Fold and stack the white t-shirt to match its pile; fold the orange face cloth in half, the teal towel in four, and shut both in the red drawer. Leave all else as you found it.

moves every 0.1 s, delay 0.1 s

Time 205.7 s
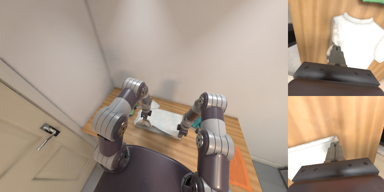C547 R580707323493598480469478407005e579585314 L508690354496599490530511595002e495576325 E520548

R503502509496500501500 L511511530
R503503508496500502500 L511514528500497500500
R503504508496500502500 L510517526499497500500
R503505507497500501500 L508519524499497500500
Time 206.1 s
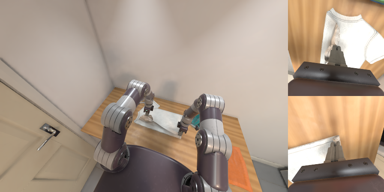C547 R581708328491596474469472409005e580590316 L513695366495599487526513596002e498587333 E520548

R502506506497500501500 L507522520499498501500
R502507505497500501500 L506524517500498501500
R502508504497500501500 L505526513500497500500
R501508502497500501500 L503526509499497500500
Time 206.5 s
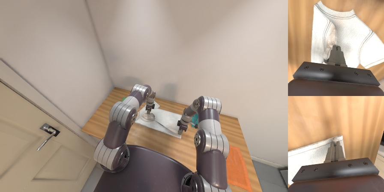C547 R583712331489594468470467411005e580596317 L516706375494599485522516596002e500601339 E520548

R500507501497500501500 L501523505
R500505500497500501500 L500518501500499501500
L500510499
L500503499500499500500
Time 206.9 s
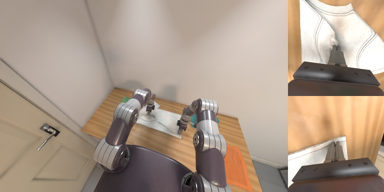C547 R583714331488593465470463412005e581600318 L516714377494598483520518596002e500609340 E520548

hold
hold
Re500502499 Le507485516
hold
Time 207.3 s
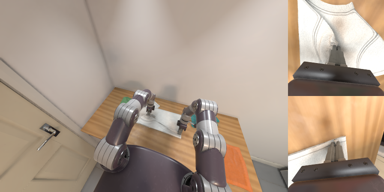C547 R583714331488593465470463412005e581600318 L516714378494598483520518596002e501608343 E520548

hold
hold
hold
R500500499502500499503 L500498500501501499510
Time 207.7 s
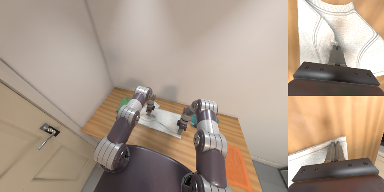C547 R583714331488593465470463412005e580600317 L516714377494598483520518596002e502605344 E520548

R500500501504500499517 L500498501502501499520
R500499502507500498500 L500498502503501499500
R501498502508500497514 L501498502504502499514
R501498502508500497500 L501498502504503498500
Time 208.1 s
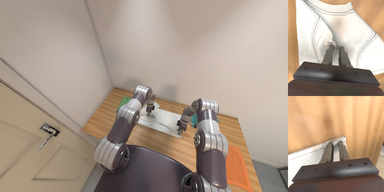C547 R583714332490595471470470410034e580597317 L516714378495599486521515597035e502603344 E520548

R501498502508500497508 L501498502504502498508
R500498502508500497500 L500498501503501498500
R500498500506500498500 L500498501502501499500
R500498500 L500498500501501499500
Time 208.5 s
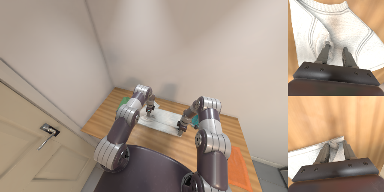C547 R583713333494598482469481407044e579593316 L516713379497600491524509597044e501601344 E520548

hold
hold
hold
hold
R500498500504500499500 L500499501503502500500
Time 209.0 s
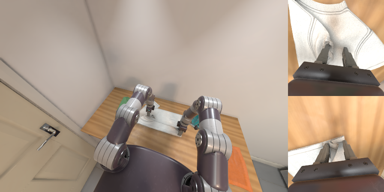C547 R583713333494598483468482407044e579593316 L517713379498600492525509596044e501601344 E520548

R501497502507500497500 L501499504505504499500
R501496504511500496500 L503499507506505498500
R501496505512500496500 L504499509506505498500
R503497509508500497500 L504499510
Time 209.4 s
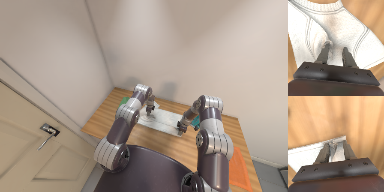C547 R584712335498600495468495405044e579589314 L517713381499600498531502595044e502600343 E520548

R505498512 L504499511
R505499515 L504499512
R505500514 L504499512
R505500514 L504499512
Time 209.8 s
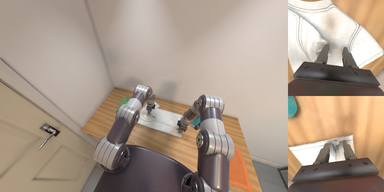C547 R586712340500600500468500405044e579590315 L519713387499600500532500595044e502604344 E520548

R505499514 L504499511
R505497514 L504497510
R505496513 L503494509
R505493511 L502490507
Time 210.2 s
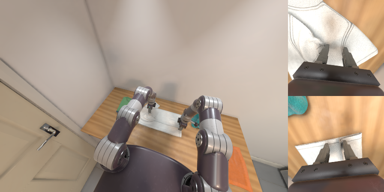C547 R588711346500600500468499405044e580592315 L521712391499600500532500595044e502607345 E520548

R504490510 L501488504
R503487509 L501486503
R503487508 L501486501
R503487509 L501486501
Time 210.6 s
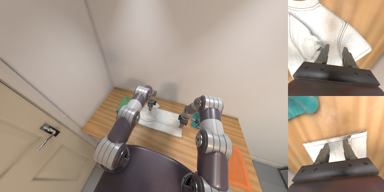C547 R590707351500600500468500405044e580590315 L522707394499600500532500595044e502604345 E520548

R503487509 L501486501
R503486508 L500486501
R503487507 L500487501
R502489506 L500488501
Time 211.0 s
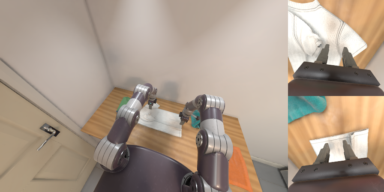C547 R591702355500600500468500405044e580588314 L522702394499600500532500595044e501600344 E520548

R502492505 L501490501
R501495502
R500498500
hold
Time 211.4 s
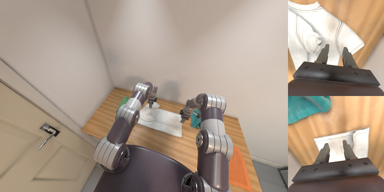C547 R591699357500600500468500405044e580588314 L522699395499600500532500595044e501599344 E520548

hold
R499499498 L499499498
R499499497 L499499497 B502500500
R499499496 L498499495 B504500500
R499499495 L498499494 B505500500
